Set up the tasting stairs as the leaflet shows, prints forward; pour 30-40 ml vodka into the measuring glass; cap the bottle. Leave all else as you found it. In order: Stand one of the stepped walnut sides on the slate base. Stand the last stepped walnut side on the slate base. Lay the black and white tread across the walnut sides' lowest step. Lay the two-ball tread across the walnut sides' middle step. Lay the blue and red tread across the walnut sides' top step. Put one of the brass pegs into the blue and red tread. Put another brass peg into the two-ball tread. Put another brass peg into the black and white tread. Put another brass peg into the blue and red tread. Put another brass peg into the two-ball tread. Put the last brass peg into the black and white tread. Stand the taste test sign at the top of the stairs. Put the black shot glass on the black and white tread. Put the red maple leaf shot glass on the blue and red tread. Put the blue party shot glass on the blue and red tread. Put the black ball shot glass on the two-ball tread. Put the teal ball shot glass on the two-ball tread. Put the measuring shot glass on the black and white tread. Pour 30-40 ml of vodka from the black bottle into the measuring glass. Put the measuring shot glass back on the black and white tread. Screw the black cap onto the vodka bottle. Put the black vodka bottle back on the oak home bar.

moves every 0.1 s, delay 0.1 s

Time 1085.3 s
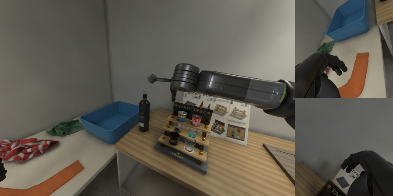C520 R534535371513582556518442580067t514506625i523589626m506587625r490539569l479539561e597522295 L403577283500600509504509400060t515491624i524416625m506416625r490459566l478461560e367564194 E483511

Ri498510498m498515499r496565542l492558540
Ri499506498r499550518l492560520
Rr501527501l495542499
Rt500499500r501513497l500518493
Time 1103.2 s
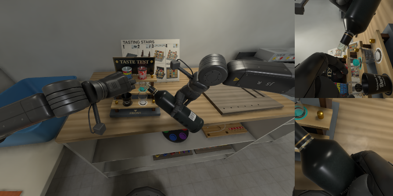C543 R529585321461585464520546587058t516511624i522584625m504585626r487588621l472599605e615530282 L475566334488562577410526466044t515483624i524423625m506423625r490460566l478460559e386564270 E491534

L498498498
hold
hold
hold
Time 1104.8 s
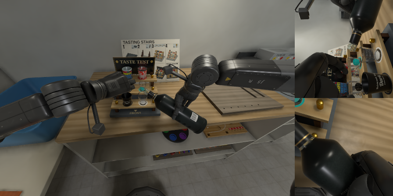C543 R531587320474588461524545586058t516511624i521584625m504585625r487588621l472599605e611527286 L474566334488562577410526466044t515483624i524423625m506423625r490460566l478460559e385564270 E491534

hold
hold
R499496499
hold
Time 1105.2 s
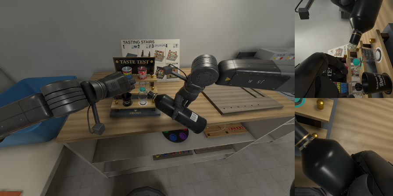C543 R531588320474588461524545586058t516511624i521584625m504585625r487588621l472599605e611527286 L474566334488562577410526466044t515483624i524423625m506423625r490460566l478460559e385564270 E491534

hold
R501494499498500497500
R501492498497500495500
R501490498497499494500
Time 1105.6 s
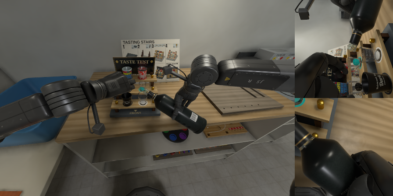C543 R531587319475588460524546586058t516511624i521584625m504585625r487588621l472599605e610527286 L474566334488562577410526466044t515483624i524423625m506423625r490460566l478460559e385564270 E491534

R500490498498499494500
R500489499498500494500
R501490499498500495500t501533493r501493499
R501490499498500495500
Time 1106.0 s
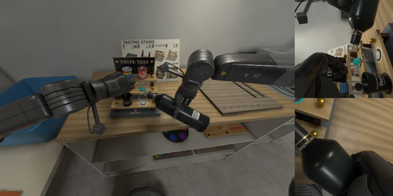C543 R532585319481588457527547584058t516511624i521584625m504585625r487588621l472599605e607524288 L474566334488562577410526466044t515483624i524423625m506423625r490460566l478460559e385564270 E491534

R500491499498500495500
R500491499499500496500
R500492500499500497500
R500492499499500497500
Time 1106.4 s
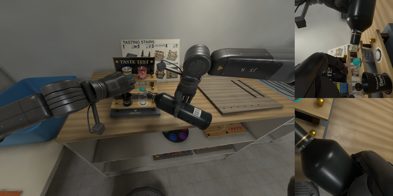C543 R532583319486588454530548583058t515511624i521584625m504585625r488588621l472599605e605522289 L474566334488562577410526466044t515483624i524423625m506423625r490460566l478460559e385564270 E491534

R500493499
R499494499500500498500
hold
hold
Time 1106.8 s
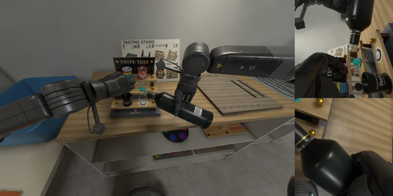C543 R532581319488588453531548582058t515511624i521584625m504585625r488588621l472599605e603521289 L474566334488562577410526466044t515483624i524423625m506423625r490460566l478460559e385564270 E491534

hold
hold
hold
hold
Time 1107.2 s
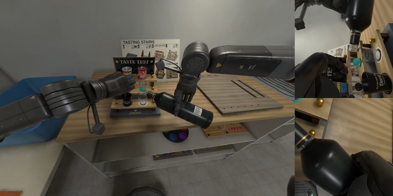C543 R532581319488588453531548582058t515511624i521584625m504585625r488588621l472599605e603521289 L474566334488562577410526466044t515483624i524423625m506423625r490460566l478460559e385564270 E491534

hold
hold
hold
R500494499500500498500
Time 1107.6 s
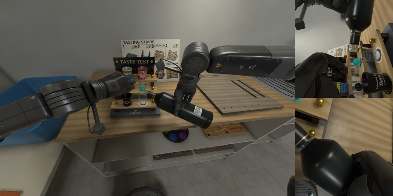C543 R532581319488588453531548582058t515511624i521584625m504585625r488588621l472599605e603521289 L474566334488562577410526466044t515483624i524423625m506423625r490460566l478460559e385564270 E491534

R500492499499500497500
hold
hold
hold
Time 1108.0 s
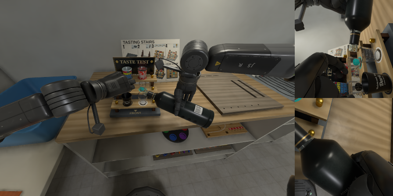C543 R532580319490587452532548582058t515511624i521584625m504585625r488588621l472599605e602520289 L474566334488562577410526466044t515483624i524423625m506423625r490460566l478460559e385564270 E491534

hold
hold
hold
hold
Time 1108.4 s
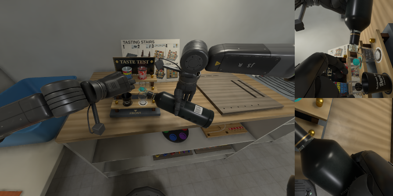C543 R532580319490587452532548582058t515511624i521584625m504585625r488588621l472599605e602520289 L474566334488562577410526466044t515483624i524423625m506423625r490460566l478460559e385564270 E491534

hold
hold
R500494500500500498500
R500493500499500497500
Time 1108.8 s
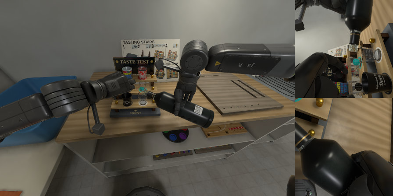C543 R532580319490587452532548582058t515511624i521584625m504585625r488588621l472599605e602520289 L474566334488562577410526466044t515483624i524423625m506423625r490460566l478460559e385564270 E491534

Re496496501
R499495499
hold
hold
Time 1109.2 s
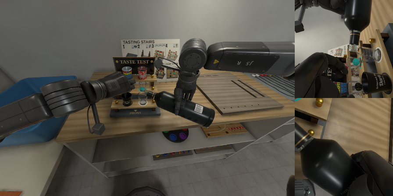C543 R533580319492587452533548581058t515511624i521584625m504585625r488588621l472599605e601519290 L474566334488562577410526466044t515483624i524423625m506423625r490460566l478460559e385564270 E491534

R500496499
hold
hold
hold
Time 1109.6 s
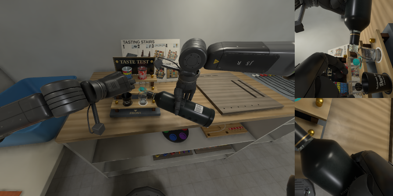C543 R533579319492587452533548581058t515511624i521584625m504585625r488588621l472599605e601519290 L474566334488562577410526466044t515483624i524423625m506423625r490460566l478460559e385564270 E491534

hold
hold
hold
hold
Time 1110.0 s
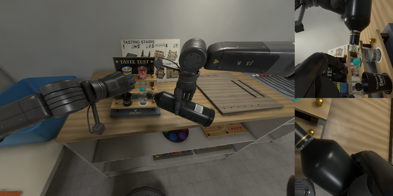C543 R533579319492587452533548581058t515511624i521584625m504585625r488588621l472599605e601519290 L474566334488562577410526466044t515483624i524423625m506423625r490460566l478460559e385564270 E491534

R500495499500500499500
hold
hold
hold
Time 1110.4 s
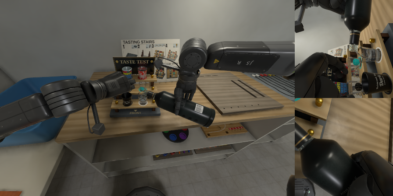C543 R533579318492587451533548581058t515511624i521584625m504585625r488588621l472599605e601519290 L474566334488562577410526466044t515483624i524423625m506423625r490460566l478460559e385564270 E491534

hold
hold
hold
hold
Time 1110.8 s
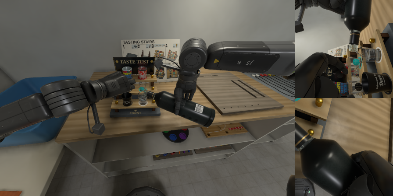C543 R533579318492587451533548581058t515511624i521584625m504585625r488588621l472599605e601519290 L474566334488562577410526466044t515483624i524423625m506423625r490460566l478460559e385564270 E491534

hold
hold
R499500500502500502500
R499504500503500504500
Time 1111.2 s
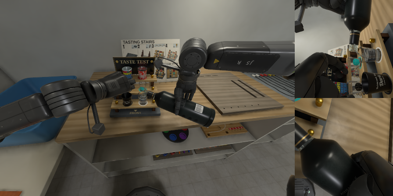C543 R533579318492587451533548581058t515511624i521584625m504585625r488588621l472599605e601519290 L474566334488562577410526466044t515483624i524423625m506423625r490460566l478460559e385564270 E491534

R500506499503500505500
R500506499503500506500e510506495
R499505500503500505500e509504495
R499503500503500504500
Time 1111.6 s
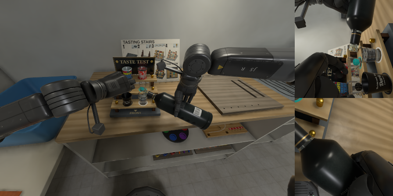C543 R532583319485588455529548583058t515511624i521584625m504585625r488588621l472599605e605522288 L474566334488562577410526466044t515483624i524423625m506423625r490460566l478460559e385564270 E491534

hold
R499497499
hold
hold
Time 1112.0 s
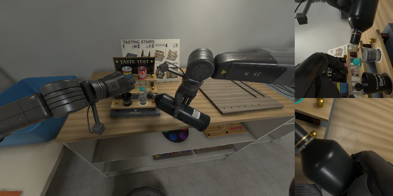C543 R532585319481588457527547584058t515511624i521584625m504585625r488588621l472599605e607524287 L474566334488562577410526466044t515483624i524423625m506423625r490460566l478460559e385563270 E491534

Rt503534494i500478498m501487497r499493500
hold
hold
hold
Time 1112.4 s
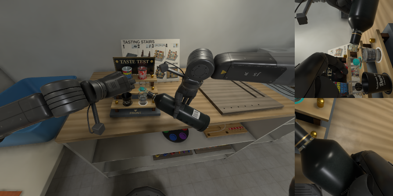C543 R532585319481588457527547584059t515511624i521584625m505585625r487588621l472599605e607524287 L474566334488562577410526466044t515483624i524423625m506423625r490460566l478460559e385563270 E491534

hold
hold
hold
hold
